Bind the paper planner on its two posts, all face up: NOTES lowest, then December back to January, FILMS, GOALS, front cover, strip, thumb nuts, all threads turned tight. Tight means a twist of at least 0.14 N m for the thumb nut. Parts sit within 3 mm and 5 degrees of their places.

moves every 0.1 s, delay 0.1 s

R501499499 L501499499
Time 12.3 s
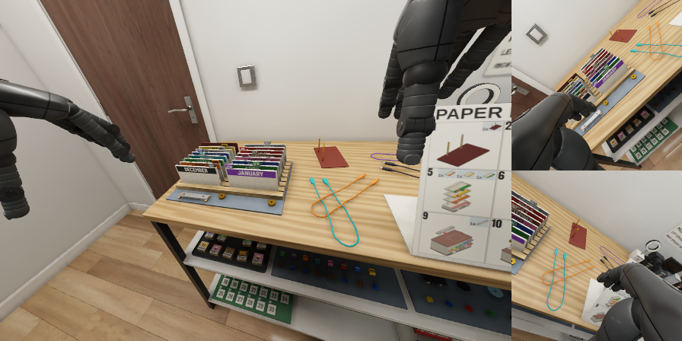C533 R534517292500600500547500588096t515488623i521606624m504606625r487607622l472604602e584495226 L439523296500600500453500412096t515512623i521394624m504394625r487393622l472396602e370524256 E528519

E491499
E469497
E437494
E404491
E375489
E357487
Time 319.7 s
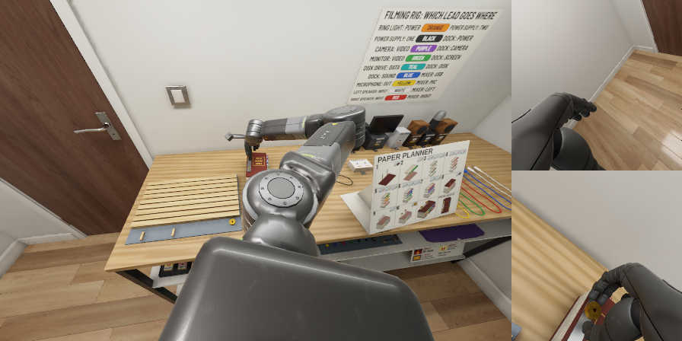C544 R495633415500600500486500599029t515525624i524569625m506569625r490540566l479539560e558555348 L410525163500600500597500475096t515512623i521394624m504394625r487393622l472396602e477514104 E423544

R500504499
hold
Rt501500500
Rt502500501
R500502500
R500499500t502502500i499499500m500499500e503503498
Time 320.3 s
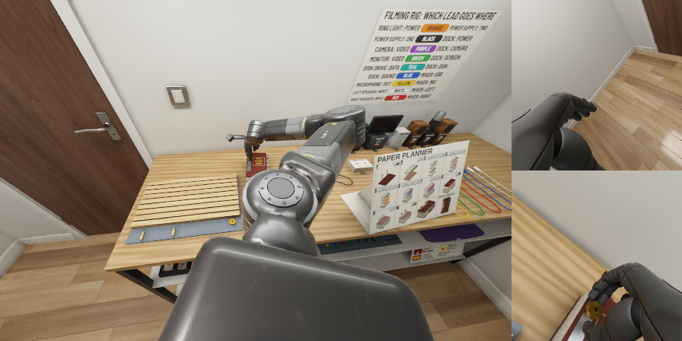C544 R495633415499600500486500599029t514525624i524569625m506569625r490540566l479539560e558555348 L410525163500600500597500475096t515512623i521394624m504394625r487393622l472396602e477514104 E423544

R500497500500495499500t501507498i499496499m500496499r500500498l500501498e504502496
R500495500500484500500t500499500i500500501m500500501r500500501l501500500
R500495500500483500500i500501500m500501500r500500501
R500498500500497500500r500500501l500500501
R499501499500507500500i500501500m500501500
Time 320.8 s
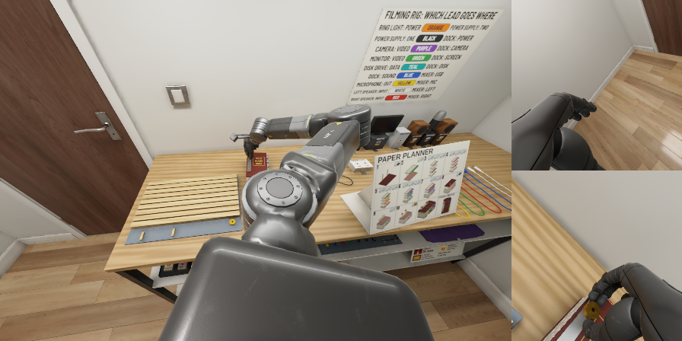C544 R495632415500600499472501596028t515525624i524568625m506568625r490540566l479539559e559554347 L410525163500600500597500475096t515512623i521394624m504394625r487393622l472396602e477514104 E423544

hold
R498500500
hold
hold
hold
R499499499
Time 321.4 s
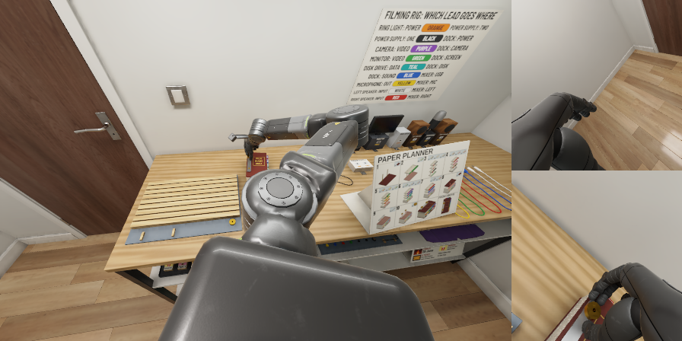C544 R495632415500600499477501597029t515525624i524569625m506569625r490540566l478539559e559554347 L410525163500600500597500475096t515512623i521394624m504394625r487393622l472396602e477514104 E423544

hold
R498499498
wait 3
R500498501501501500500t500505500i500495500m500495500
R500498502501502500500
R499498501501505499500t500505500i500495500m500495500
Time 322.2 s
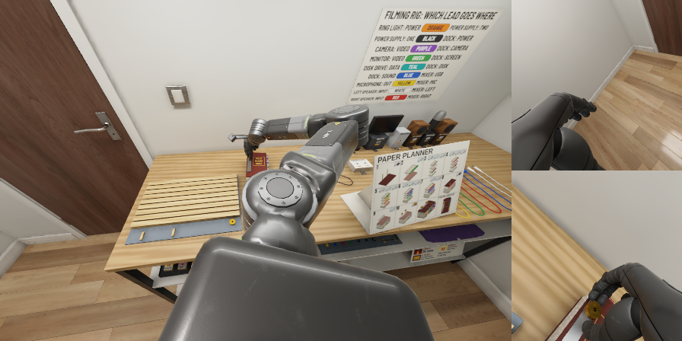C544 R495632415499600500478500597025t515527624i524567626m506567626r490540566l478539559e559554347 L410525163500600500597500475096t515512623i521394624m504394625r487393622l472396602e478514104 E423544

R498499500500509499500t500505499i500497499m500497499
R498499500500515500500t501515496i499493498m500494497r500500498l501500498e496506504
R498499500500523500500t502519493i499492497m500492496r500500497
R498499500500538500500t503517494l501500497e480507513
R498499500500553500500t504518494i499492498r500500497
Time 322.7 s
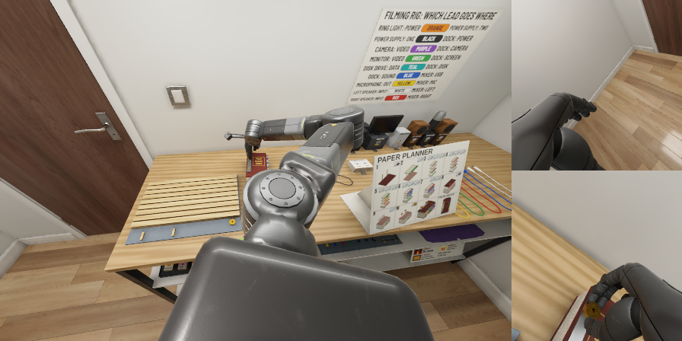C544 R495632416500600500504500600017t514531624i524562625m506563624r490540564l479539558e554557351 L410525163500600500597500475096t515512623i521394624m504394625r487393622l472396602e477514104 E423544

R498499501500561500500t504519493i498491497m499492497r500500497l501500498
R498499501500562499500t504522492i498490497m499491496r500500497l500500498e449498525
R498499501500562499500r500500497l500500498
R499498501500562499500i498491497m500492497l500500498
R500498501500561499500t505520493r500501497l500501498
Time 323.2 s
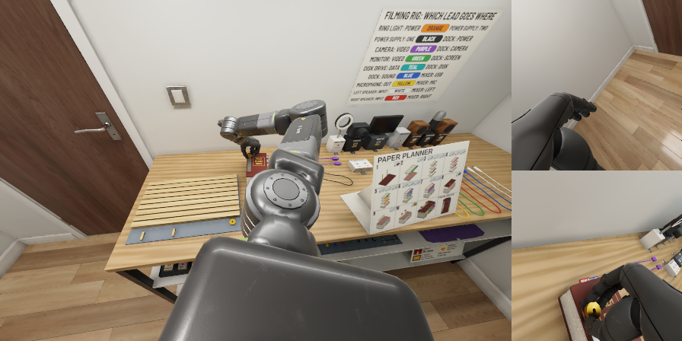C544 R495632416499600501589500546016t513532623i524562625m506562624r490540560l479539554e530556363 L410525163500600500597500475096t515512623i521394624m504394625r487393622l472396602e478514104 E423544

R500498501499562499500
R500498501500562500500t506518494i499493497m500493497l500501498
R500498501500559500500t506516495i499494498m500494498r499501498e450505503
R499498500500549500500l500501499
R499498500500537500500r500501499l500501499
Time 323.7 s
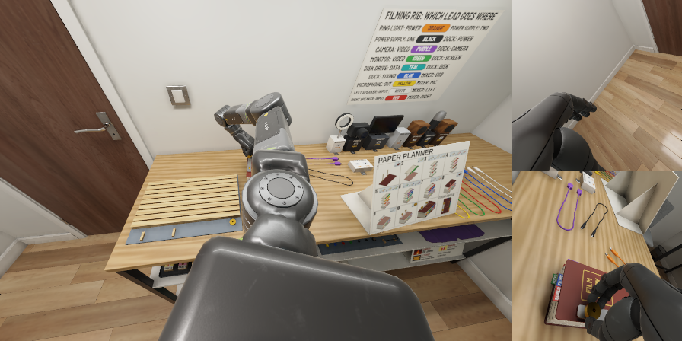C544 R495632416500600500584500446016t514531624i524562625m506563624r490541557l478541552e506556366 L410525163500600500597500475096t515512623i521394624m504394625r487393622l472396602e478514103 E423544

R499499500500521500500t504515495r500502499
R499498500501509500500
R499498500t503516495i498491497
Rt503517494i498490497m500492497
hold
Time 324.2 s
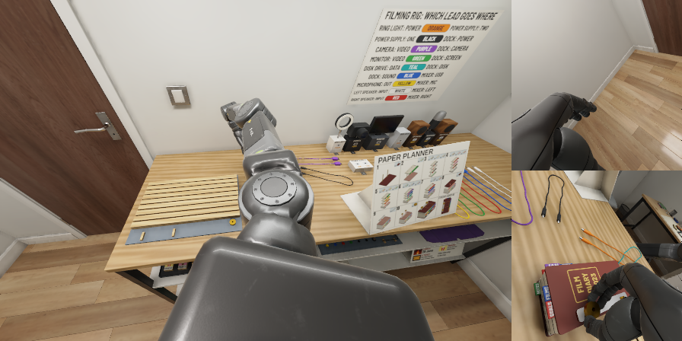C544 R495632416500600501568500426016t515532624i524563625m506563625r490543556l478542551e501559365 L410525163500600500597500475096t515512623i521394624m504394625r487393622l472396602e478514103 E423544

Rt502510497i499494498m500496498
Rt500501500i500499500m500499500
Rt500499500i500501500m500501500
Rt500498500i500502500m500501500
R500499499t501498500i500502500m500502500
Rt501498500i500503500m500503500
Rt500498500m500503500
Ri500501500
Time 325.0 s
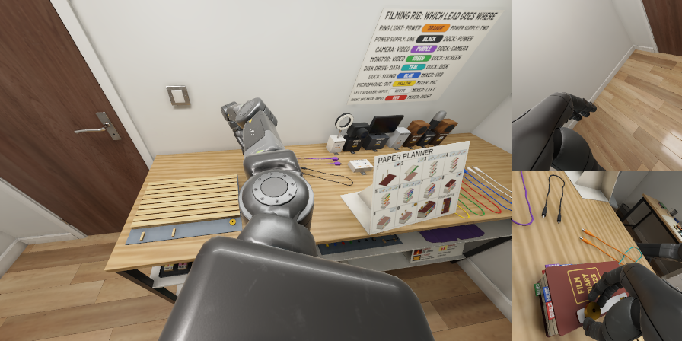C544 R495632416500600501568500426024t515528624i524567625m506567625r490543556l478542551e501559365 L410525163500600500597500475096t515512623i521394624m504394625r487393622l472396602e478514103 E423544

Rt500498500r500499504l500499503
Rt500498500i500501500m500501500
R498498500500495500500t500498500r500498507l501498506
R499496499499484500500
R499495498499470500500r500500504l500500503
R499494498500458500500t500499500r500500502l500500502
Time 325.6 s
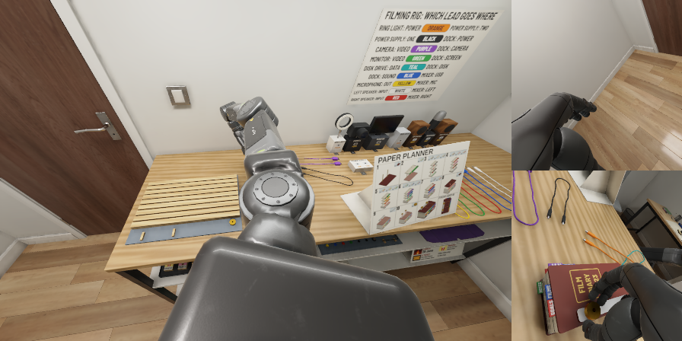C544 R496631416500600500578500437028t515526624i524569625m506568625r490541563l479539557e507556366 L410525163500600500597500475096t515512623i521394624m504394625r487393622l472396602e478514103 E423544

R499494499501451500500r500500502l500500502
R498494499501448500500
R498496499500447500500t500499501r500500502
R498498499500447500500r500499501
R499499499500447499500
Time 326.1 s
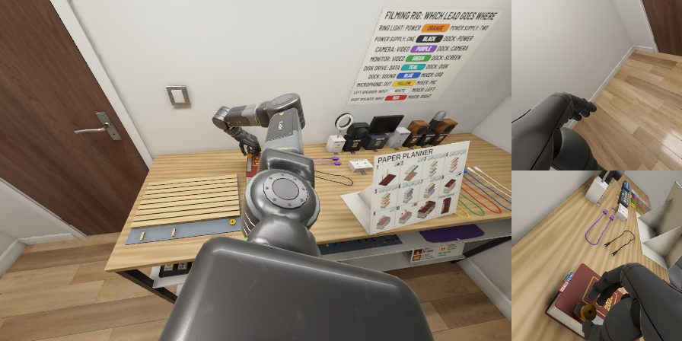C544 R495629416500600500598500519029t515525624i524569625m506568625r490541566l478540559e529555363 L410525163500600500597500475096t515512623i521394624m504394625r487393622l472396602e478514103 E423544

R499499499501447499500e545506484
R499499499501448500500
R499500499500448501500
R500501499500448500500e541501477
R499503499500448500500
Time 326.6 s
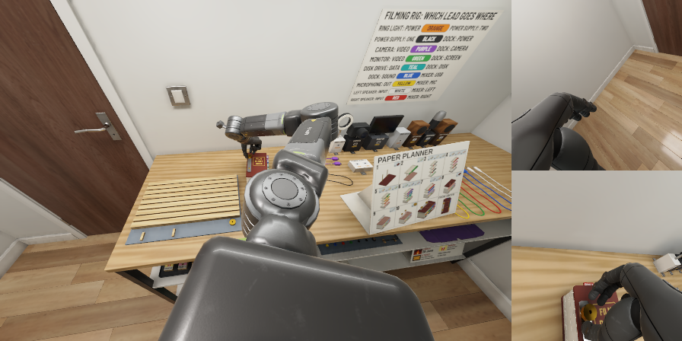C544 R495630416500600500543500590029t515524625i524569625m506568625r490540566l478540559e551556353 L410525163500600500597500475096t515512623i521394624m504394625r487393622l472396602e478514103 E423544

R499505499500453500500e529498480
R500505500500463500500e519496486
R500504500500476501500
R500502500500489501500
hold
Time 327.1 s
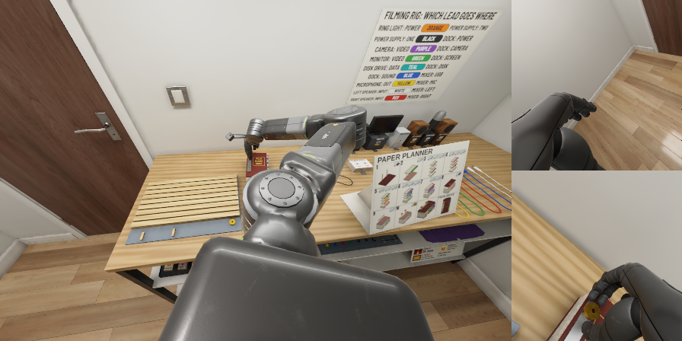C544 R495632416500600500479500598029t515524625i524569625m506568625r490540566l478540559e559555347 L410525163500600500597500475096t515512623i521394624m504394625r487393622l472396602e477514103 E423544

hold
R498500500500500500500t500503500i500498500m500498500
Rt500506500i500495500m500496500
R498500500500503500500t500506500m500496500
R499499500500508500500i500495500m500496500
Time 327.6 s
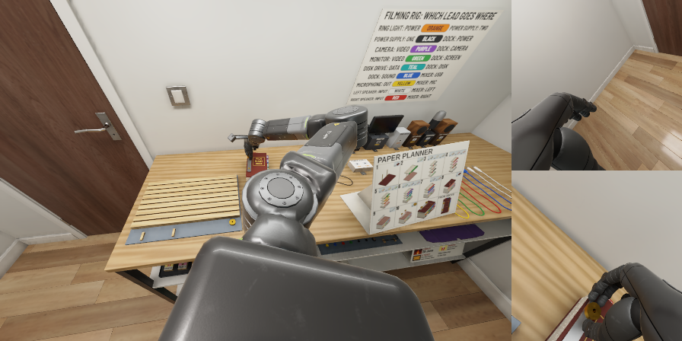C544 R495632416500600500479500598022t515528625i524565625m506565625r490540566l478540559e558555347 L410525163500600500597500475096t515512623i521394624m504394625r487393622l472396602e477514103 E423544

R498499500500515500500t501510497i499497499m500497499r500500499
R498499500500524500500t502521492i498492497m500492496r500500497l501500498e491505508
R498499500500539500500t502514495i499496498m500495497
R498499500500553500500t502515495i499495498m500494497r500500497l501500497e467507520
R499499501500561499500t503522492i499491497m500489496r500500497
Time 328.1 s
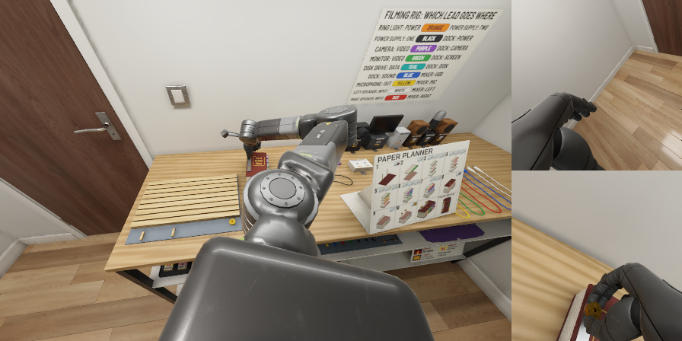C544 R495632416499600500533500595017t515532624i523563624m506564624r490540563l479540557e550557353 L410525163500600500597500475096t515512623i521394624m504394625r487393622l472396602e477514104 E423544

R499498501500562499500t503527489i498488496m499487495r500500497l500500498
R499499500500562499500t504529488i498488496m499486494r500500497l500500498
R499498500500562499500t504530488i498488496m499486494r500500497l500500498
R500498500499563499500t504528489l500501498
R500498500499562499500t503525490i499489497m500487495r500501498l500501498
